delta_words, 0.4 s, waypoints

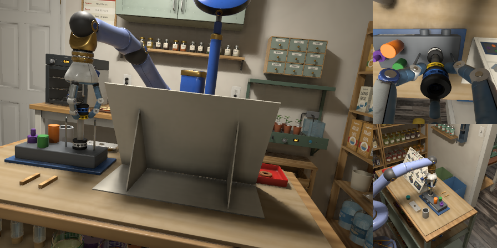R -301 145 769, 0 100 0, 81 0 -58, 35, tips 0 -24 147, 23 13 146, -23 13 147. Base. Camera 313, 2 18 98, 99 -11 0

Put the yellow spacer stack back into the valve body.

R down 14 away 1 close 15t500511496i486492494m515491494 B500500500
